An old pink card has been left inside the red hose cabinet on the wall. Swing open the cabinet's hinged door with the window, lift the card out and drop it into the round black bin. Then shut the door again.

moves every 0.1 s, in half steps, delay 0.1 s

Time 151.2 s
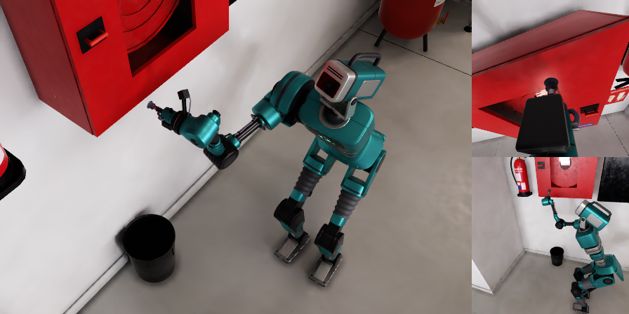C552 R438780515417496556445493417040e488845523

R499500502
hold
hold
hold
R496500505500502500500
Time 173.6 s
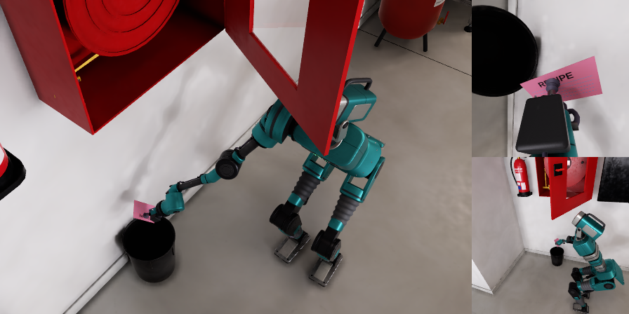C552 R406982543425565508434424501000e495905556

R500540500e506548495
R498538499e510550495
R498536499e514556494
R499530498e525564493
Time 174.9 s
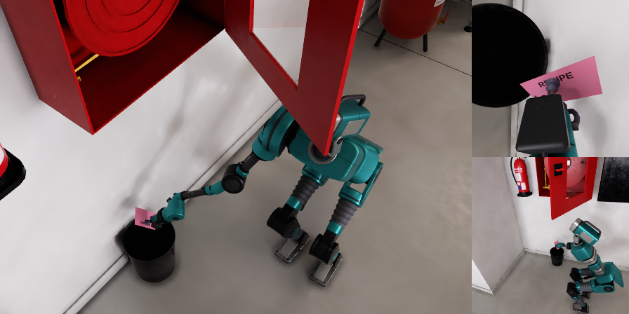C552 R406994542424565508435424502000e500925553

hold
hold
hold
hold
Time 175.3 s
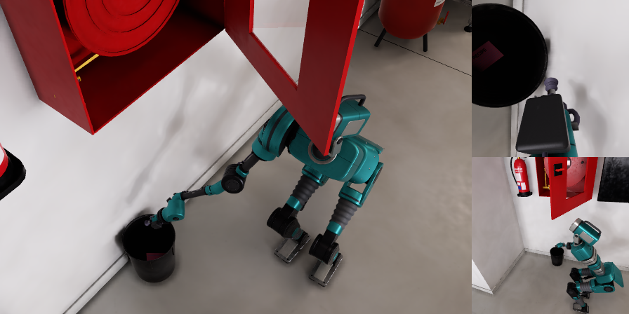C552 R406994542424565508435424502040e500925553

hold
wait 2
R497492495502500499500
R493480489505500497500
R491462481507502496500
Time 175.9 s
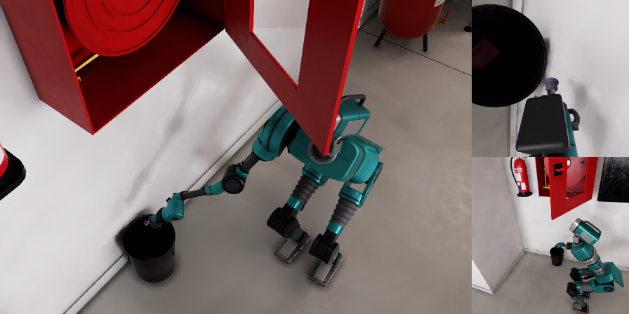C552 R405992542425565508435424501040e500925553

R489442474510502495500
R487418465514504494500
R491400460519506493500
R499390456520508496500
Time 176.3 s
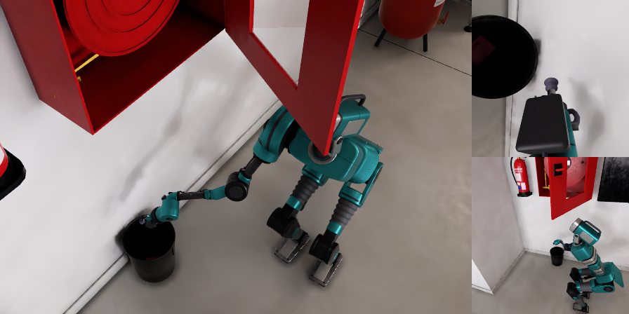C552 R403977535428567516431427495040e503925544

R507388456520508497500
R516388459521508500500
R525388459522508504500
R535390460521508508500e536486450
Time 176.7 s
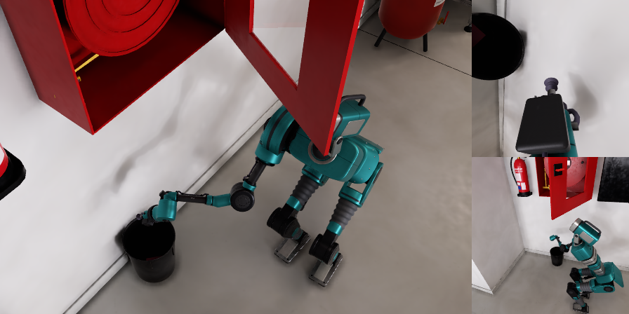C552 R405952526430564530430429488040e507920529

R542390463520506510500
R550394467519506512500
R553396468521508513500e540492472
R555398468521508515500e525510499
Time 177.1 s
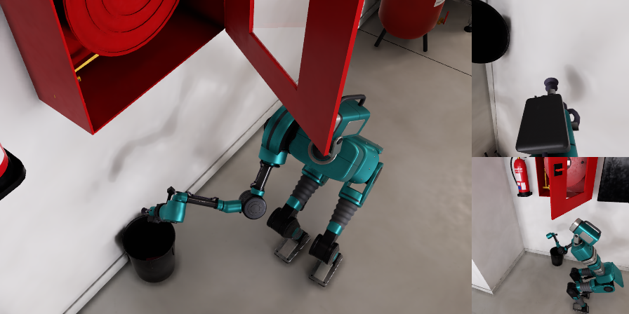C552 R415929518427554542435426481040e517918518

R559400470518506516500e513520519
R565402469518506518500e506520521
R567404470520506518500e507510512
R569408471520506518500e504506507
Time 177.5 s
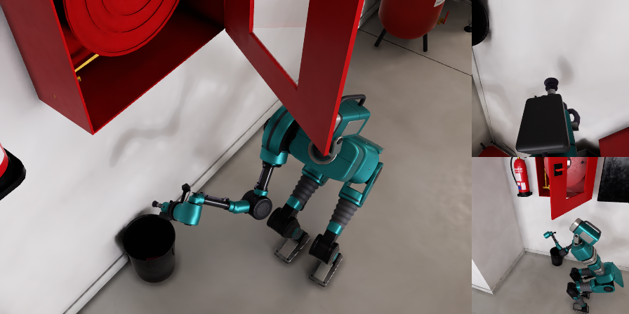C552 R429906511423538551444422474040e521921520

R573408472517506520500e509502498
R577410473517506520500e502502499
R581412474517506520500e499498498
R583416475517506522500e509494490
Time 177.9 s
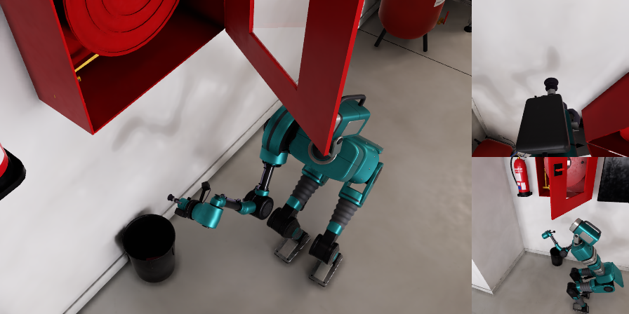C552 R446886505421520558454418466040e522921520

R583416475517506522500
R585418475515504521500
R588418476515504521500
R590418477517506522500e496486484
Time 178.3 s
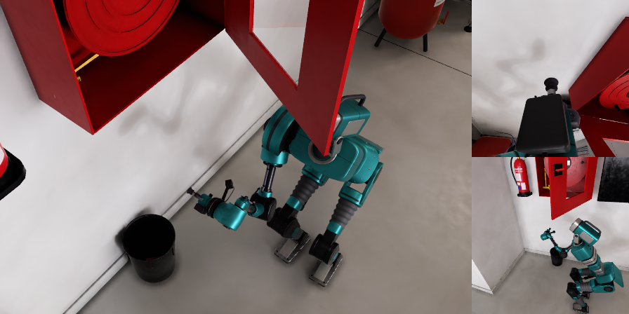C552 R464868500421502562466416458040e526919517

R590420477517506522500e486484485
R590424479515506521500e502480480
R594424480514506523500e514478475
R596424480514506523500e497474476
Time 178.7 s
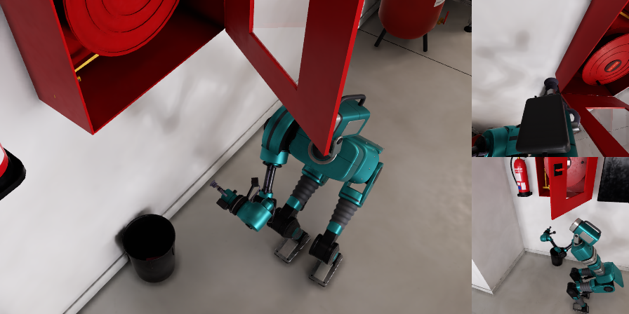C552 R485850496425483564477416451040e527915512

R596428480514506523500e488470476
R599428482514506523500e500468473
R601428484514506523500e494460471
R600430486512508524500e492456471
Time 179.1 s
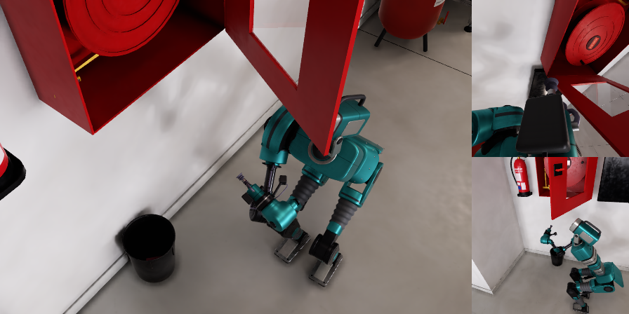C552 R506834492431466564489418444040e527909506

R600432488512508524500e488450469
R603432491510506522500e488444469
R603434497510504522500e492438471
R603434504510502522500e492432472
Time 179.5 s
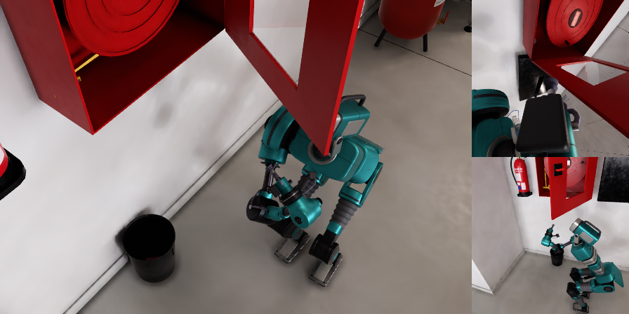C552 R528819491440451564499421439040e525898499

R602432509510502522500e492424472
R599430517511500520500e495418474
R598428523513496519500e505412476
R589422524514492517500e510404482
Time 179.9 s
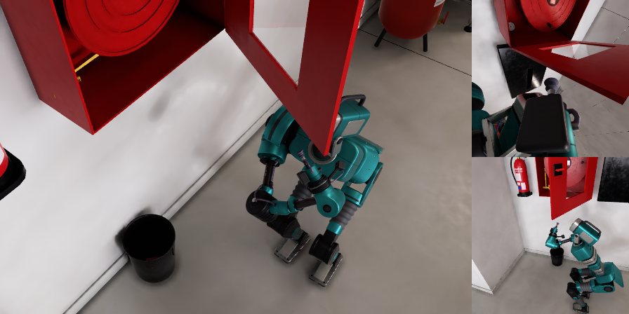C552 R550804494448439559511426433040e525881493

R576418518517488513500e514396488
R550422507517488507500e512404495
R524430497516488501500e510428501
R505450491513490498500e508456502
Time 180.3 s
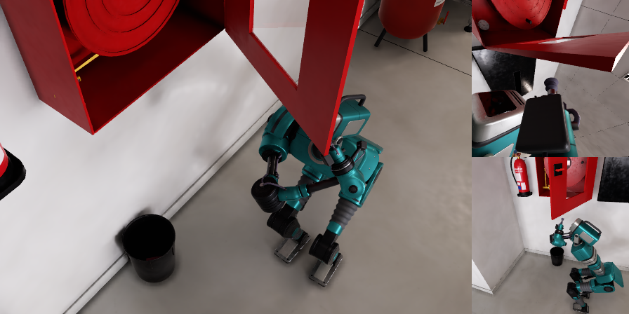C552 R564787497447429547522435427040e528860490

R497470491509494498500e508476500
R495486494504498499500e502490501
hold
hold
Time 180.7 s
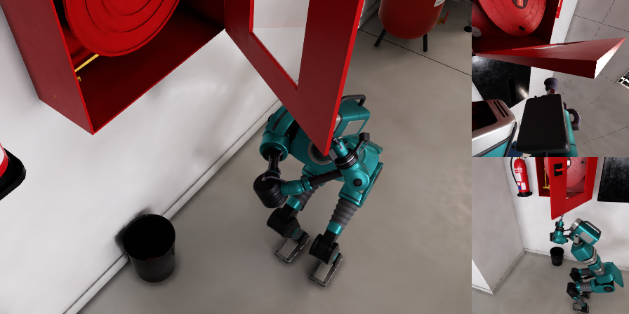C552 R564782495445428542524438425040e529853491

R500500500
R498500499
R492500500499500498500
R484500497497502495500
R477500493497504495500
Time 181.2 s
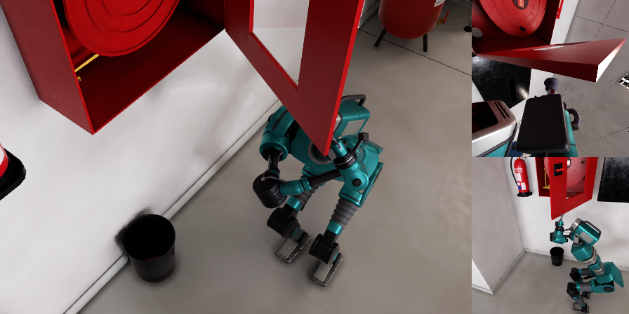C552 R563782495444429542523438425040e529853491

R472500488
R469498485501502498500
R465498483501502498500
R451500477501502498500e467506507
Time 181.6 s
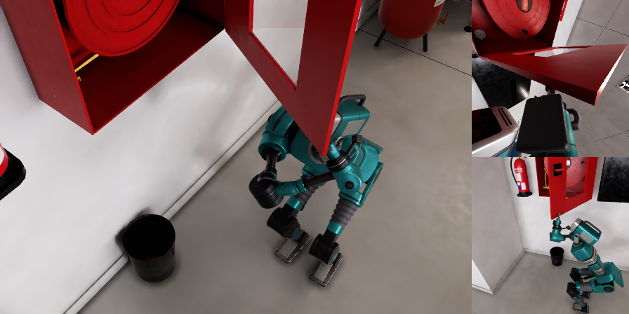C552 R557781493443430544520437425040e526854491

R434500470501502496500e457508510
R418498465503504497500e452512513
R408498464503504497500e449516516
R401500468503502497500e449516518
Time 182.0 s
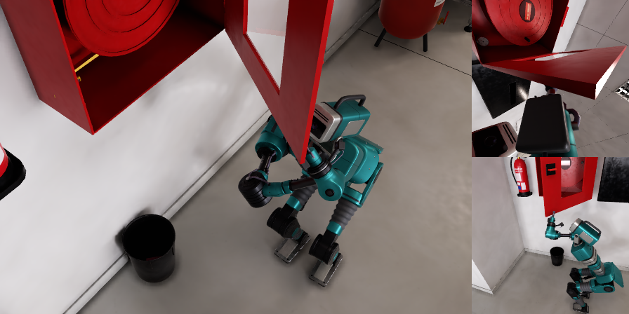C552 R541781486443431544517437424040e517856493

R400500470503502497500e448516522
R399498476504502495500e451516523
R397498480506502495500e453514524
R398498484505502497500e455512524
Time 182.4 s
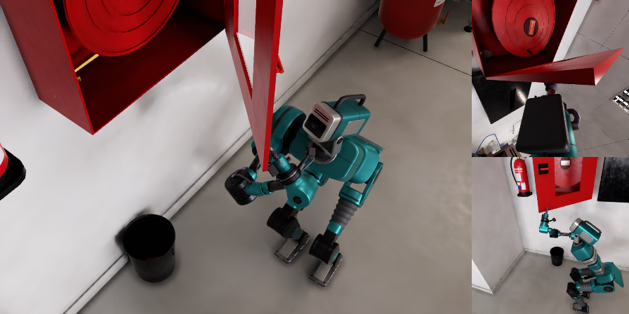C552 R518781480442431544514439422040e506860497

R397500488505502497500e457508525
R398500493505502497500e455510531
R397498496505500497500e460506528
R395498502503500497500e462504530
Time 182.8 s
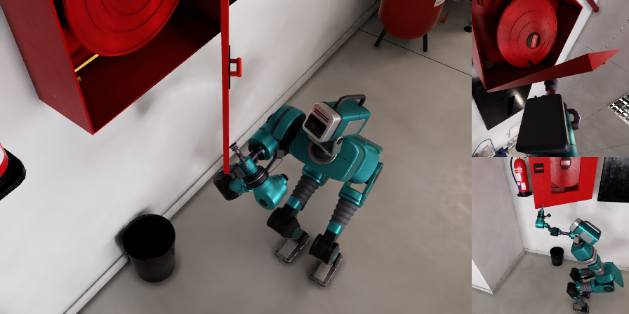C552 R495781478441431542511442420040e496862503

R396500507503502497500e461504534
R397500511505502497500e463504533
R398498513505500497500e465502533
R399498518505500497500e466500536
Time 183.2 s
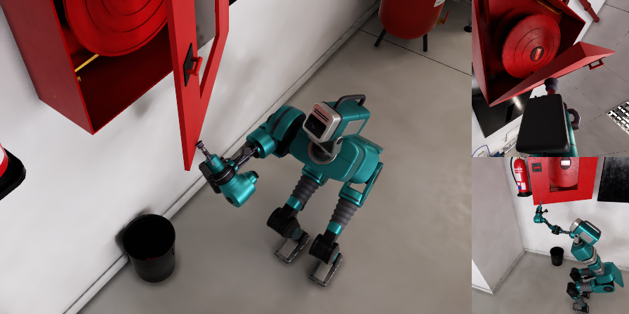C552 R472780479441431541509444418040e488863510

R399498524505502497500e468498536
R402500527505502497500e470498537
R404500530503500497500e472496538
R409500533503500497500
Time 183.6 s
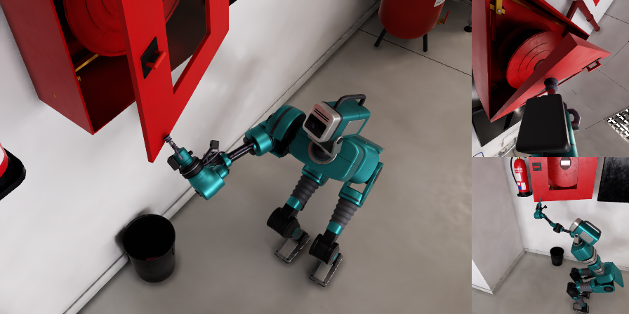C552 R450780485440431540507446416040e481862518

R417500534505500497500
R425500534
R432500534502500499500
R441500530502500499500e485494529
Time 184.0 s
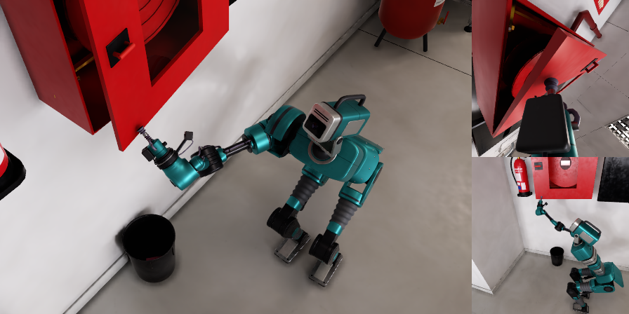C552 R432780492439431538506448415040e476861525

R448500528502500499500e486490527
R454498528502500499500
R462500524
R472500519502500499500
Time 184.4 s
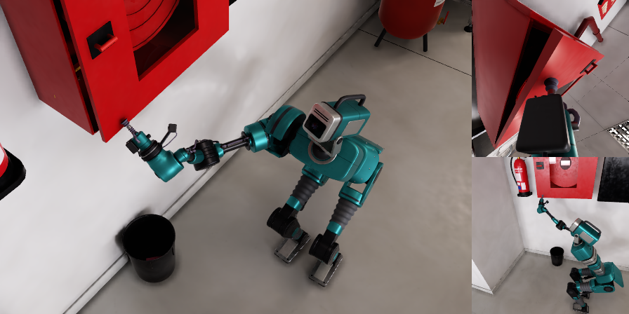C552 R420780499438431537505449414040e473860531

R476500516
R485500510
R492500506
R495500503
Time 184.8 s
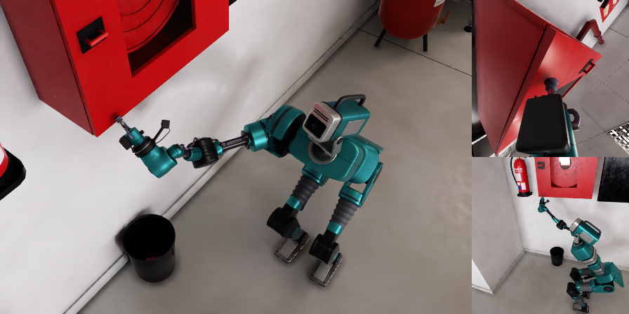C552 R416780502438431537505450414040e472859533

R495500503
hold
R498500501
R498500501501500498500
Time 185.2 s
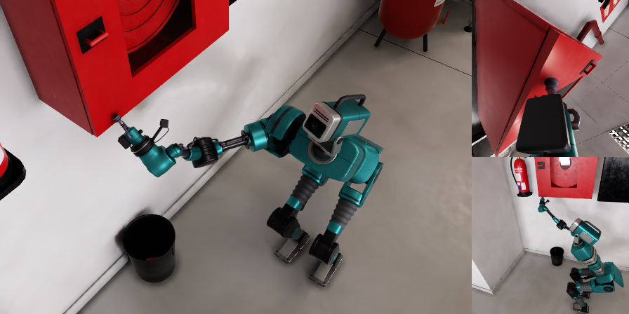C552 R415780502438431537505450414040e472859533

hold
R499500502
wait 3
R506502495
R512504489
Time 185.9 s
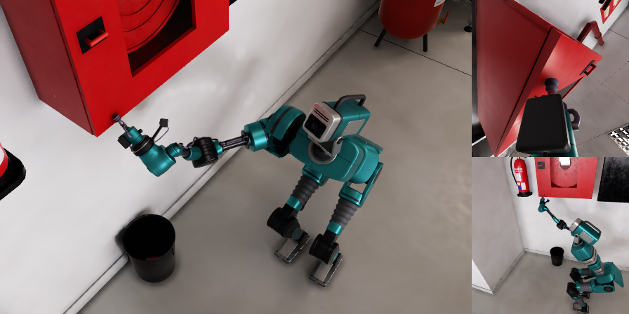C552 R415780502437431536505450413040e472859533

R523504478
R534506468
R545508459499500502500e510504482
R550510452
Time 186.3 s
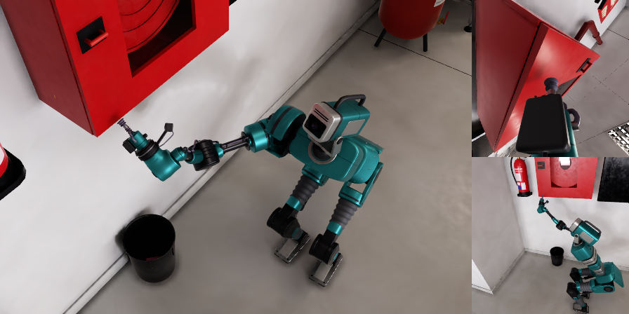C552 R420781498437431536505450413040e473860530

R546510457501498502500
R540508464
R527506479
R517504486
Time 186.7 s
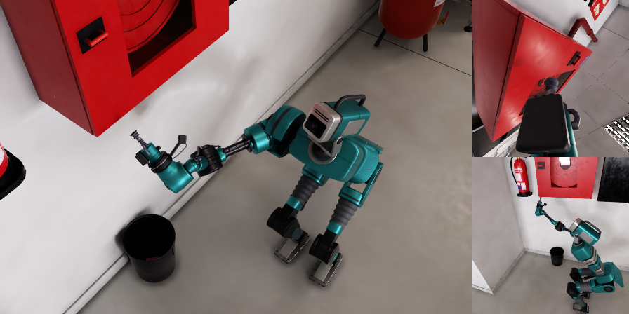C552 R430783489438430535506451413040e476862526

R506502493
hold
hold
hold
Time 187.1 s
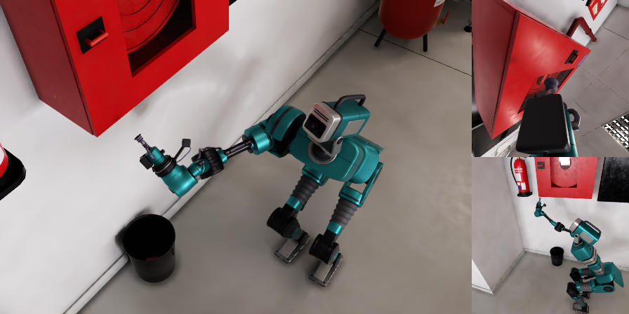C552 R432784487438430535506451413040e477863524

hold
hold
hold
hold
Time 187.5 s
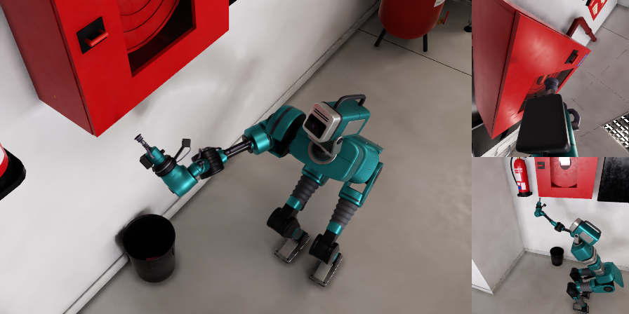C552 R432784487438430535506451413040e477863524

hold
hold
hold
hold
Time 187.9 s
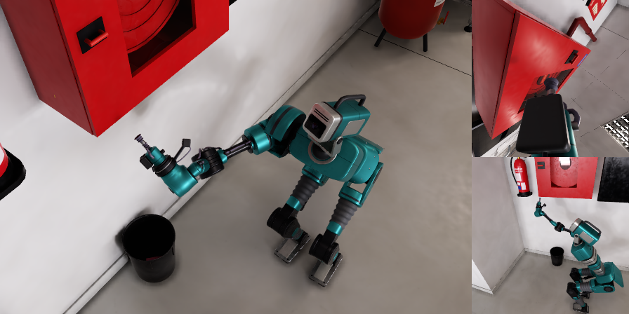C552 R432784487438430535506451413040e477863524

done
